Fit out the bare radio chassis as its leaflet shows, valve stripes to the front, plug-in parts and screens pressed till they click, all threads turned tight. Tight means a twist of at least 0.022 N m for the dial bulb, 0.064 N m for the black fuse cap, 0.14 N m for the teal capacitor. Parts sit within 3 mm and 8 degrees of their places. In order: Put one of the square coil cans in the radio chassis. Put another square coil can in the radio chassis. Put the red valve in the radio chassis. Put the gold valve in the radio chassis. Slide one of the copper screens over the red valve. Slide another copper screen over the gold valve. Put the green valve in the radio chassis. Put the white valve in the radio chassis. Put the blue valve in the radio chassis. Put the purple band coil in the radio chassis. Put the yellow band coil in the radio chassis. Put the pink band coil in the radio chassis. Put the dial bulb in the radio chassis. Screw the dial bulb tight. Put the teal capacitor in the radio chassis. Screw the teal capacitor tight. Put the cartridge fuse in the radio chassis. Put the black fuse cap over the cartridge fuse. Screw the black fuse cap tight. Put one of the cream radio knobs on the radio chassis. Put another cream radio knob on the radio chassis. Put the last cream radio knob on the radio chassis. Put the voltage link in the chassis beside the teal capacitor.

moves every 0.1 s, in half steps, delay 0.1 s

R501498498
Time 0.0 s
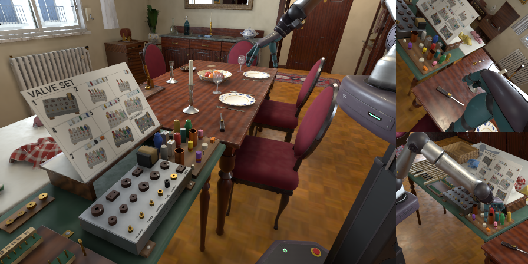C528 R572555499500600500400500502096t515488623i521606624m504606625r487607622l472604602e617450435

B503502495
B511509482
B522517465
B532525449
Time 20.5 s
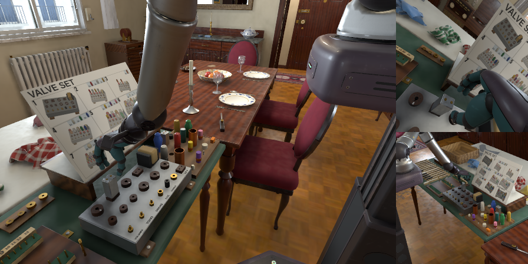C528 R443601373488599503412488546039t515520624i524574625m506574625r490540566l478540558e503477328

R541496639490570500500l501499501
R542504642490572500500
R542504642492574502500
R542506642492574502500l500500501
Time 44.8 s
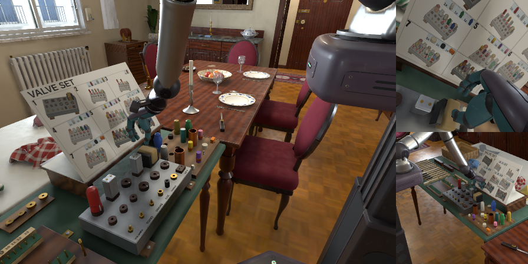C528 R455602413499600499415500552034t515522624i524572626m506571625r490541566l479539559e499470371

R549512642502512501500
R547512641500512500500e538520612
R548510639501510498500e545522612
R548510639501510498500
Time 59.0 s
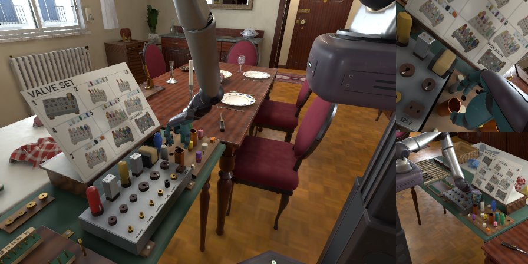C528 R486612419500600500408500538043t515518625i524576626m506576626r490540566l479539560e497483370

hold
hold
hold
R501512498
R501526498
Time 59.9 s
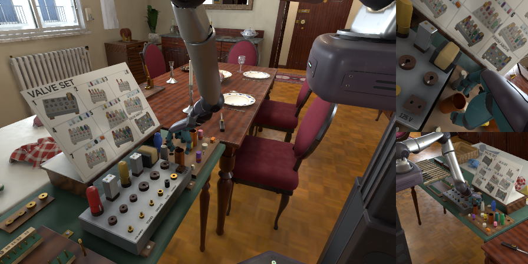C528 R486618420500600500408500538043t515518625i524576626m506576626r490540566l479539560e498490373

hold
hold
hold
Rt500506500i499493500m500495500
hold
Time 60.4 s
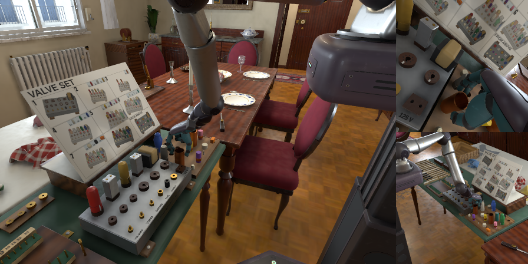C528 R486620420500600500408500538043t515518625i524575626m506576626r490540566l479539560e498492373

Rt500506500m500495500
Rt500505499i500497499m500498499l500500499
Rt501510497i500494498m500496498r500500497l500500498
Rt501513497i499493498m500495498l501500497
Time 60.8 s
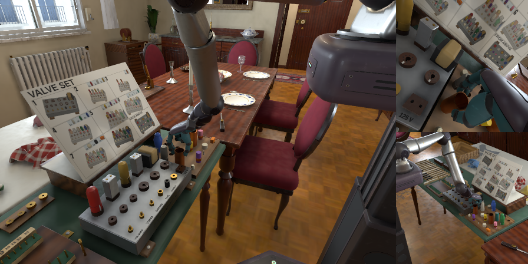C528 R486620420500600500408500538033t515523625i524570626m506571625r490540566l479539559e498492373

R503488499t501513497i499492498r500500497
R503472499t501513497m500495499r500500497l501501497
R498446496t501510498i499493499m500496499r500500497
R492420487r500500497l500500498e498428474
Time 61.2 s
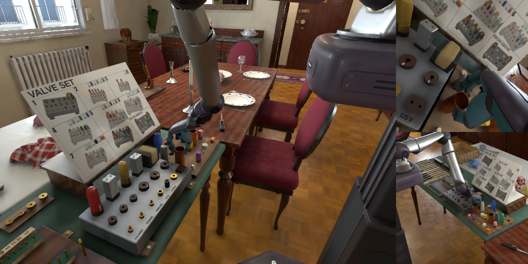C528 R486617420500600500408500538031t515524624i524569625m506570625r490540562l479539556e498490373

R479402471r500500497l500500498
R466398450t502510498l500500498
R451406430t502511498i499493498r500501497l500501498
R441422416t502512498
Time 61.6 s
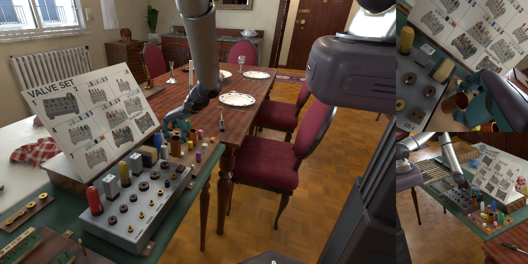C528 R482602415500600500408500538031t515524624i524569626m506570625r491540559l479540553e498477367

R433436406t501508498i499494498m500497499l500501499e516428416
R426448402r499501499l500501499e518442413
R424456398
R424460395t502511498r499501499l500501499
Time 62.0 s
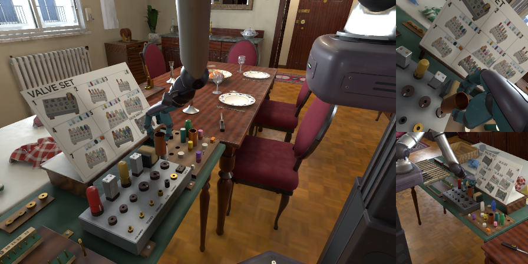C528 R471592399500600500408500538031t515523624i524569625m506570625r490541557l478541551e500463354

R424458395r500502499
R425458396
R425458396i499493499
R424460398
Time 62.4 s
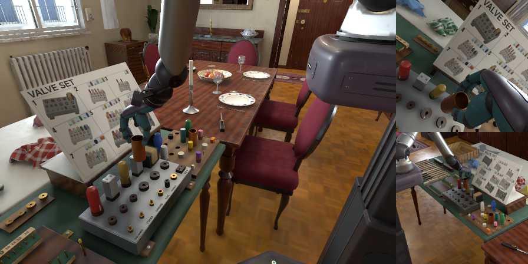C528 R458585382500600500408500538031t516524624i524570625m506570625r490543556l478542551e504456342

R422460397
R424464395
R427478397
R431498405
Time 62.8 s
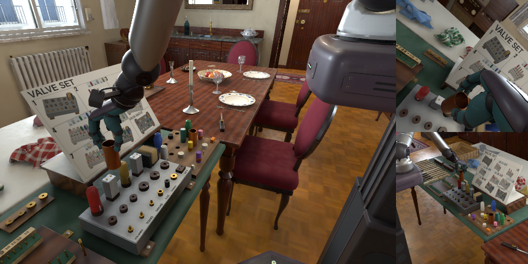C528 R445579365500600500408500538031t516524624i524570626m506570625r490543556l478542551e509452332

R447520425
R466536453
R484536477
hold
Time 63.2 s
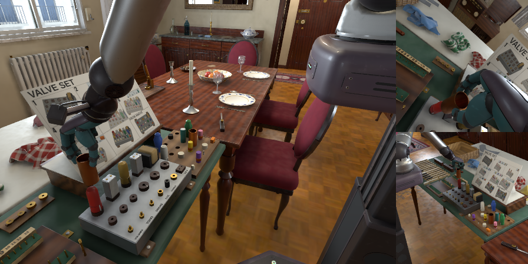C528 R436583353500600500408500538031t516524624i524570626m506570625r490543556l478542551e510458324

hold
hold
hold
R505504503499500502500
R505510503498500503500
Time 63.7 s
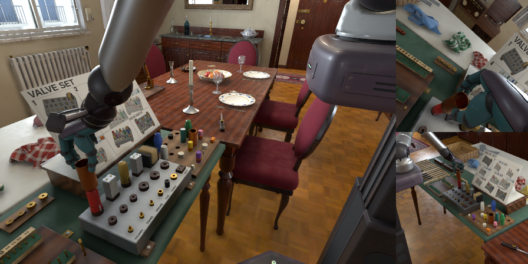C528 R436585352500600500408500538031t516524624i524570626m506570625r490543556l478542551e509461323

R505520503
R503528502
R502542501
R503556502
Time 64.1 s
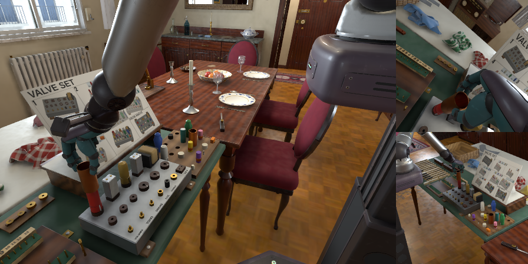C528 R436588352499600499408499538031t516524624i524570626m506570625r490543556l478542551e509464322

R503566502
R503572502t500510498
R502566501
R503560499
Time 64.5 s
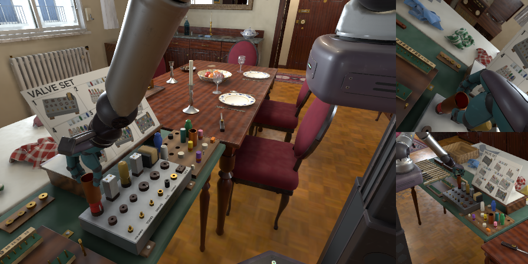C528 R436598353499600499408499538031t515524624i524570626m506570625r490543556l478542551e507473321

R503544499
R504530501
hold
Rt502510498
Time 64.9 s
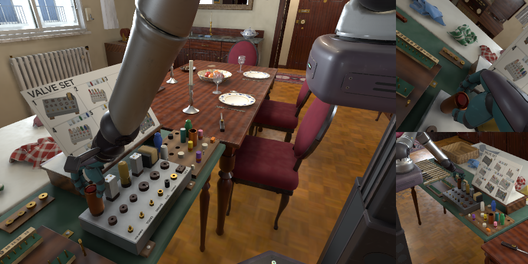C528 R436607352499600499408499538031t514524624i523569625m506570625r490543556l478542551e506482321

hold
hold
R502500501t502518495i499489497m500493498r500500501l500500501
R502502501t503528491i498484495m500488496
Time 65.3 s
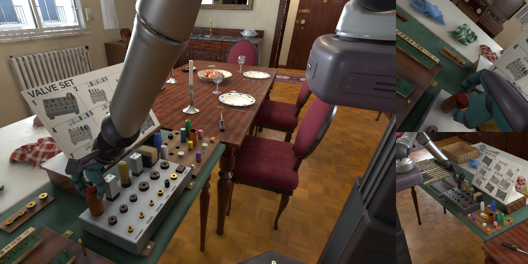C528 R436607352499600499408499538031t515524624i523569626m506570625r490543556l478542551e506483321

R502508501t503529490
R503512502t504529490i498483495m500487496r500500499
R504516501l501500499
R504516501
